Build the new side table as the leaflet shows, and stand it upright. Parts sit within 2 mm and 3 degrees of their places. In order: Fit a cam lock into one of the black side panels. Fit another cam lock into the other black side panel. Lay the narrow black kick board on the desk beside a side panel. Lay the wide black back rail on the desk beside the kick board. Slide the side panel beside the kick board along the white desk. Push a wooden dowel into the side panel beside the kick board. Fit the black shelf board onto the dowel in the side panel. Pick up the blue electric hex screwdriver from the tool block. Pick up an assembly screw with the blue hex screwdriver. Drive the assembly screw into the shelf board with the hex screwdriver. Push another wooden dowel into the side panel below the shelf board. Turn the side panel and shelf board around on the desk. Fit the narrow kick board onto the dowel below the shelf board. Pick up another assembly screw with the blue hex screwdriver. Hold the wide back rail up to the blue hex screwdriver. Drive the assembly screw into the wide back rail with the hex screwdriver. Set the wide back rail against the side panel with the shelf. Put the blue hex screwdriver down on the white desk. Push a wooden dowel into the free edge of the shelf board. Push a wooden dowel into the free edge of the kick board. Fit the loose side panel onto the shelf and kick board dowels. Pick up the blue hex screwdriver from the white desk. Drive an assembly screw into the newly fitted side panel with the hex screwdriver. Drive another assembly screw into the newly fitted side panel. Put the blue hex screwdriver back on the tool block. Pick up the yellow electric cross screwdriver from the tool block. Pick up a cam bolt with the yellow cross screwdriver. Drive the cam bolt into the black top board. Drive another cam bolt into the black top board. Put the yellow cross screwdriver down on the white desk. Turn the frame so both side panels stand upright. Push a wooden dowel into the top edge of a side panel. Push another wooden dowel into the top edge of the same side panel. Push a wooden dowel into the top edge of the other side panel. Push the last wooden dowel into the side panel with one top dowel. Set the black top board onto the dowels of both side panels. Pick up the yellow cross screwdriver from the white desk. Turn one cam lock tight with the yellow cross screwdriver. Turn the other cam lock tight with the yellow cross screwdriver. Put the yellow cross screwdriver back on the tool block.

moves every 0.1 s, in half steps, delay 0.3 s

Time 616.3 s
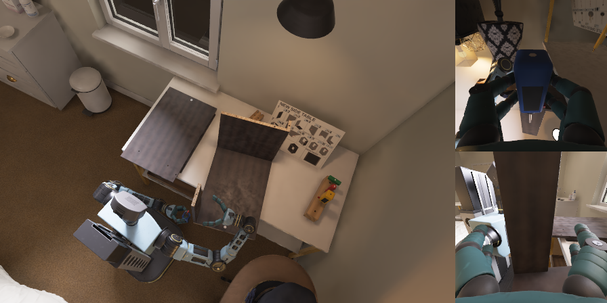C566 R508883329405500533533501595112t518427627i519573627m481573627r481427627e522937271 L473976339588473460542503591034t519526630i519475630m481475630r481526631e353976382

R497436500e503440503 L497436500e498444501
R497440500e501444502 L498440501e500444500
R499440498e500442500 L498440501e500444500
R499440498e500444500 L497440500e500444500
R497444500e500446500 L499442498e500444500
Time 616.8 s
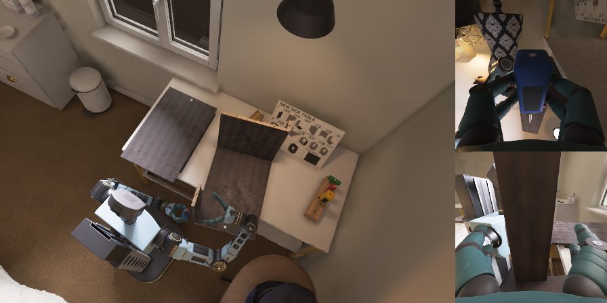C566 R508871329405500532532501595112t518427627i519573627m481573627r481427627e523925271 L473964339588474460542503591034t519526630i519475630m481475630r481526631e353965383

R497444500e500446500 L499444498e500444500
R497444500e500444500 L499442498e501444502
R497444500e500444500 L497442500e501444502
R496444498e500446500 L497444500e500444500
R496444498e500446500 L498442501e500444500
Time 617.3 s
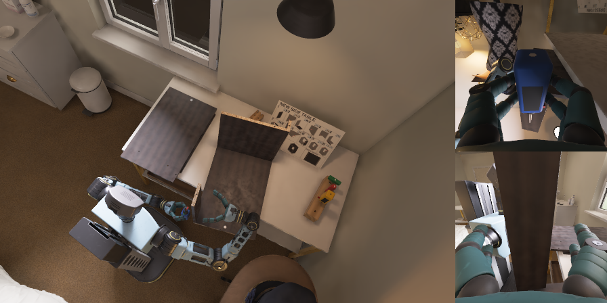C566 R508859329405500533533501595112t518427627i519573627m481573627r481427627e523913271 L473952339588473460542503591034t519526630i519475630m481475630r481526631e353954383

R496444498e500446500 L500444500e502444499
R497442500e500442500 L499440498t500460478i500553458m500553457r500445458e501444502
R497442500e500444500 L499442498e500444500
R497444500e500444500 L497444500e500444500
R497442500e500444500 L497442500e500444500
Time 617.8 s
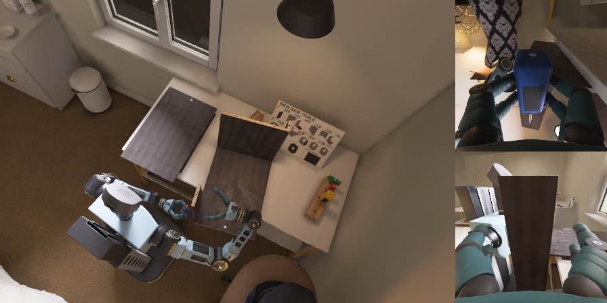C566 R508848329405500533533501595112t518427627i519573627m481573627r481427627e523902271 L473941339588473460542503591034t519526630i519475630m481475630r481526631e353942383

R497444500e500446500 L497444500e500444500
R497442500e501444502 L497440500e501444502
R496444498e500446500 L497444500e503446500
R496442498e500446500 L499442498e501446502
R494446500e500446500 L499446498e502446499
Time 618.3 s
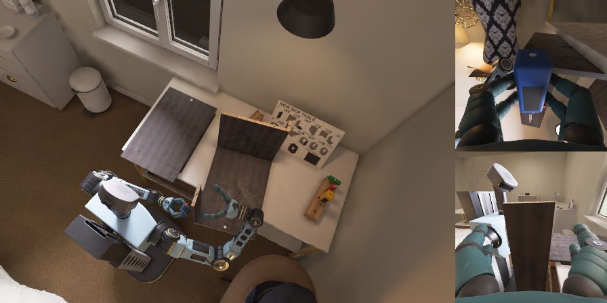C566 R508836329405500533533501595112t518427627i519573627m481573627r481427627e523890271 L473929339588473460542503591034t519526630i519475630m481475630r481526631e353931383

R496444501e500446500 L499444498e502446499
R497446500e500446500 L498444501e502446499
R497444500e500446500 L498444501e500446500
R496444498e500446500 L497442500e501446502
R496444498e501446502 L497442500e501446502
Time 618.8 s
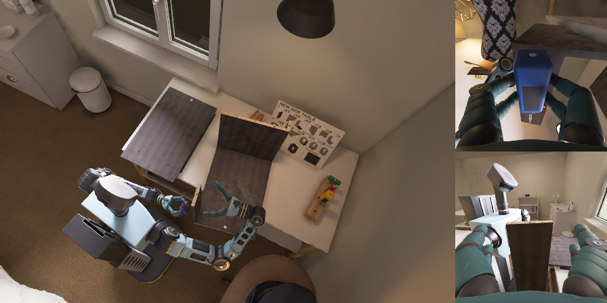C566 R508825329405500533533501595112t518427627i519573627m481573627r481427627e523879271 L473918338588473460542503591034t519526630i519475630m481475630r481526631e353920383

R496444498e501446502 L497442500e501446502
R497446500e500448500 L497446500e502446499
R497446500e500446500 L499446498e502446499
R497446500e500446500 L499446498e502446499
R496446498e500448500 L499446498e503446500
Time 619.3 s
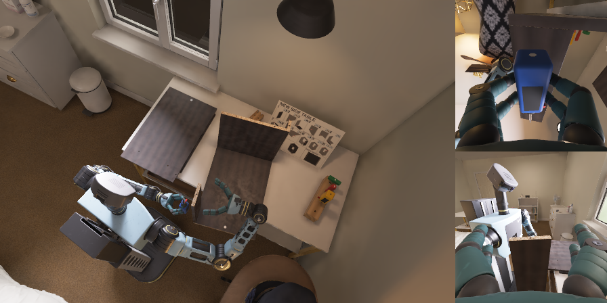C566 R508814329405500533533501595112t518427627i519573627m481573627r481427627e523868271 L473907339588473460542503591034t519526630i519475630m481475630r481526631e353909383

R496452498e497452500 L497452500e502446499
R494460500e496458498 L497460500e502452499
R496472501e497468500 L497470500e502464499
R497482500e499480498 L497480500e502478499
R497490500
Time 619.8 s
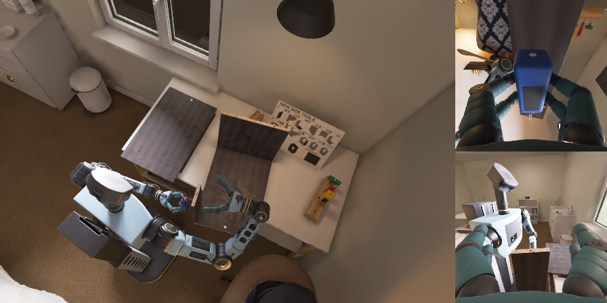C566 R508804329405500533533501595112t518427627i519573627m481573627r481427627e522857271 L473897339588473460542503591034t519526630i519475630m481475630r481526631e353898383

hold
hold
L504494515494498505500
L511494532486496509500
L519492554477492516500
L525494568471490522500
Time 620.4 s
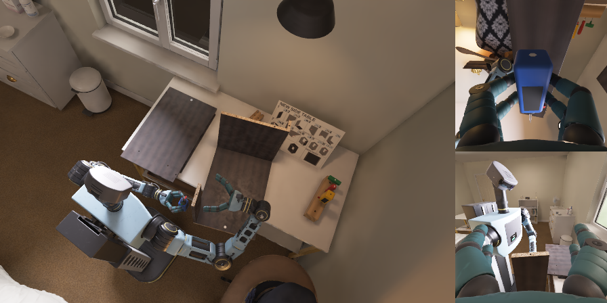C566 R508801329405500533533501595112t518427627i519573627m481573627r481427627e522853271 L473894339588473460542503591034t519526630i519475630m481475630r481526631e353893382

L530492574467490525500
L535494575465490527500
L538494573465490530500
L539494569465490532500
L541496562466490534500
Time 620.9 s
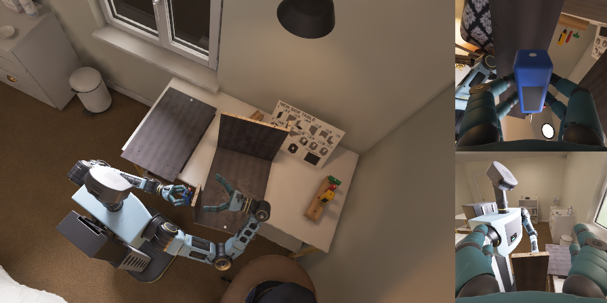C566 R508801329405500533533501595112t518427627i519573627m481573627r481427627e522853271 L478893349592478468536521591034t519526630i519475630m481475630r481526631e353892384

L542496556466492534500
L544498552467492535500
L545498548468494537500
L546502542470494539500
L546504540472496539500
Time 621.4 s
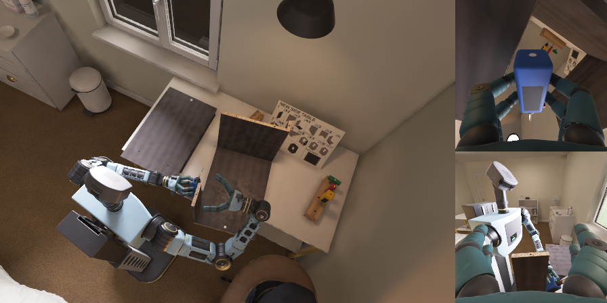C566 R508801329405500533533501595112t518427627i519573627m481573627r481427627e522853271 L486893363597493478522550583034t519526630i519475630m481475630r481526631e357890388

L545504535475496539500
L545504532477496541500
L544506528479496544500
L543506524482496544500t499460479i500552457e572470521
L541506521486496546500e574468516
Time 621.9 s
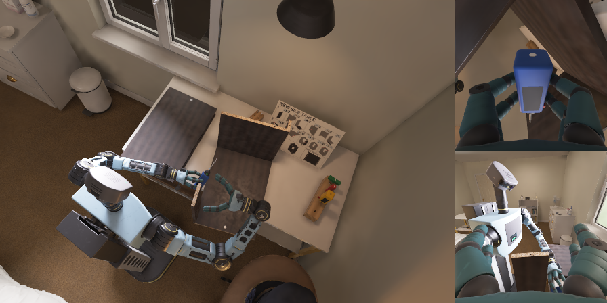C566 R508801329405500533533501595112t518427627i519573627m481573627r481427627e522853271 L496895372597515481503571571034t519526630i519476630m481475630r481526631e367887395

L537508516489496546500
L531508516493496548500
L524508514497494547500
L519508513501492548500
L512510514506490547500
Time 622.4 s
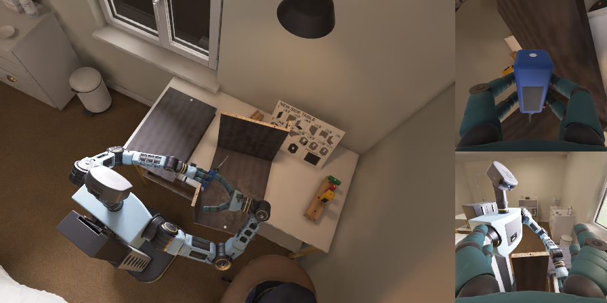C566 R508801329405500533533501595112t518427627i519573627m481573627r481427627e522853271 L506898378588542480477576561034t518526630i519476629m481475630r481526631e381881399

L503510513509490548500
R496498498 L496508514512488545500
L487508516513486544500
L480506520518484543500
L470506523519482541500
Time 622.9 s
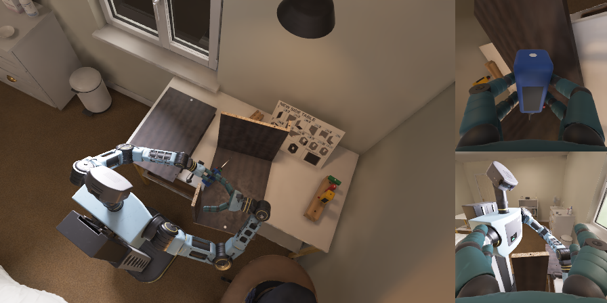C566 R508801329405500533533501595112t518427627i519573627m481573627r481427627e522853271 L510901381570570484450564559034t518526630i519476629m481475630r481526631e396872400

L461504525521482540500
L452506530521480540500
L445504533522478539500
L434504540522476536500
L430502541523476533500
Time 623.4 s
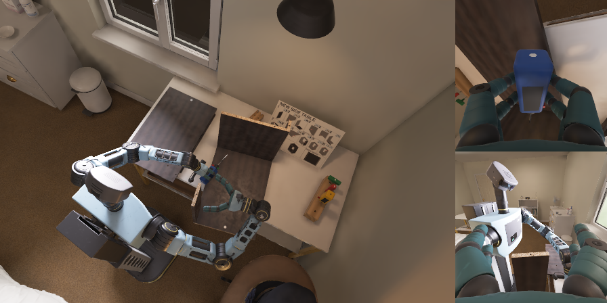C566 R508801329405500533533501595112t518427627i519573627m481573627r481427627e522853271 L505904385546589499428538558034t518526630i519476629m481475630r481526631e405865399

L431506539520478530500
L440512534517480527500
L457524526511486517500
L472538516508492509500
L484550508
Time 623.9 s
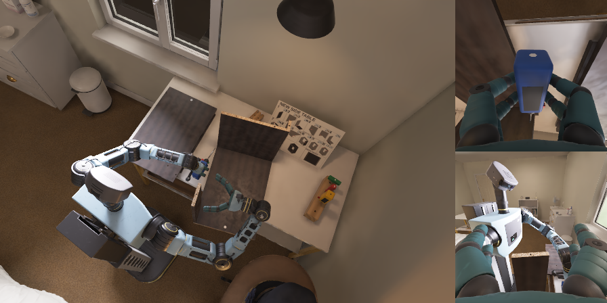C566 R508801329405500533533501595112t518427627i519573627m481573627r481427627e522853271 L493906393521596519413510548034t518526630i519476630m481475630r481526631e406861400

L491554502
L494554500
L496550498i500552456m500553456r500445459
L496534498
hold
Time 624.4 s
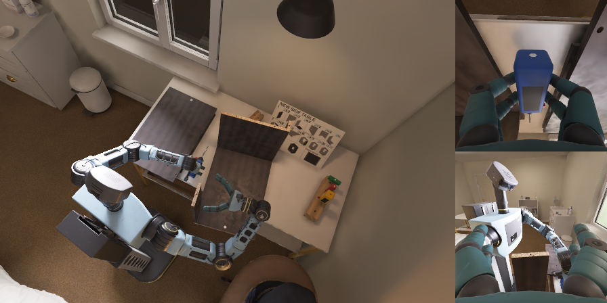C566 R508801329405500533533501595112t518427627i519573627m481573627r481427627e522853271 L487914397512596525410500543034t518526630i519476630m481475630r481526631e405863400

L497504500
hold
hold
hold
L497498500
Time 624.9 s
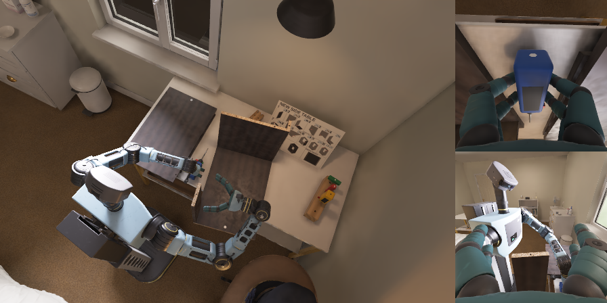C566 R508801329405500533533501595112t518427627i519573627m481573627r481427627e522853271 L487921397512596525410500543034t518526630i519476629m481475630r481526631e405866398

L497502500
L497504500
L497508500
L499508498
L496508498
L496508498
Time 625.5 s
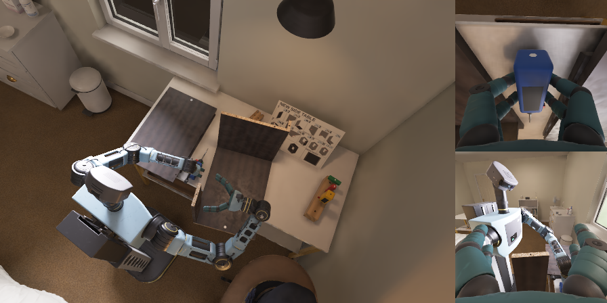C566 R508801329405500533533501595112t518427627i519573627m481573627r481427627e522853271 L487922397512596525410500543034t518526630i519476629m481475630r481526631e404866398

L496508498
L497506500
L497496500
hold
hold
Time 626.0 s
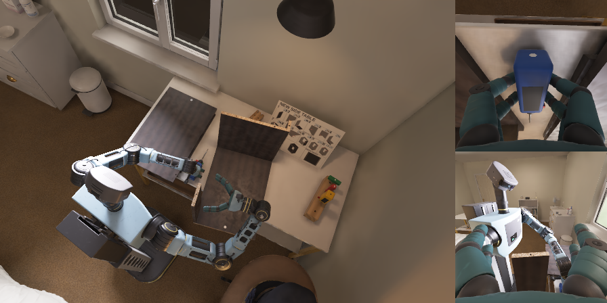C566 R508801329405500533533501595112t518427627i519573627m481573627r481427627e522853271 L487924397512596525410500543034t518526630i519476629m481475630r481526631e404867398

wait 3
L497498500t501472489i499541476m499541476r499459479
Lt500493499i500511497m500511497r500489498
L497496500t500501500i500499500m500498500r500501500
L497494500t499503500i500497500m500497500r500503500
L497490500t500506500i500494500m500494500r500508499
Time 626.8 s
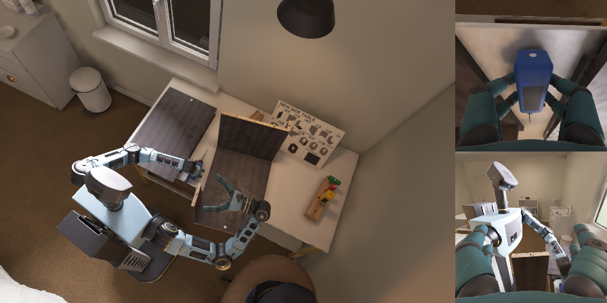C566 R508801329405500533533501595112t518427627i519573627m481573627r481427627e522853271 L487923397512596525410501543035t519526630i519475630m481475630r481526632e404867398

L497482500t500512500i500488501m500488501r500514499
L497466500t500509500r500510499
L497448500i500493501m500493501r500505500
L499428498
L497420500
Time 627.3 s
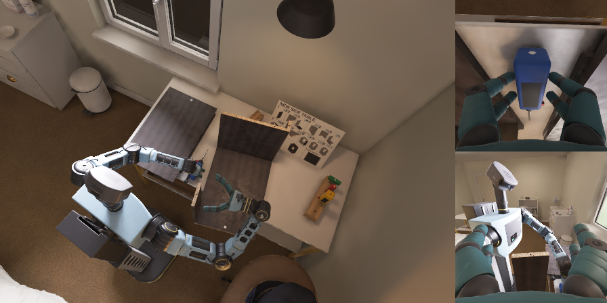C566 R508801329405500533533501595112t518427627i519573627m481573627r481427627e522853271 L487922397512596525410500543055t518537631i519466630m481465631r481537631e404866398

L497438500
L497464500
hold
hold
hold
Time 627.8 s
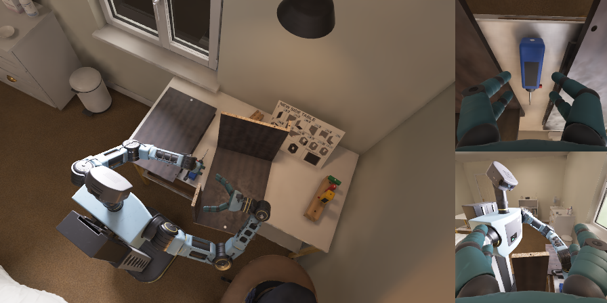C566 R508801329405500533533501595112t518427627i519573627m481573627r481427627e522853271 L487909397513596525410501543061t518539631i519461631m481461631r481539631e405862401

L494484515
L490470532
L485450554
L483438569
L480428582
L480422588
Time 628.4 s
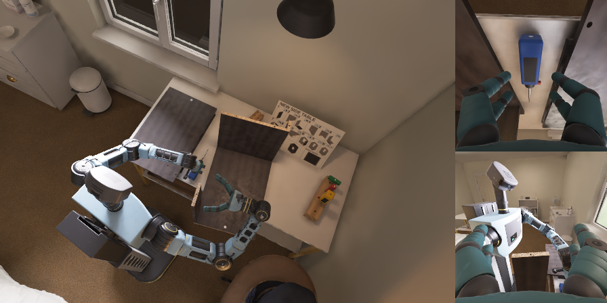C566 R508801329405500533533501595112t518427627i519573627m481573627r481427627e522853271 L486906399512596525410501543061t518539631i519461631m481461631r481539631e405861402

L478418592
L478416592
L476416593
L478416592
L478422586500500500500
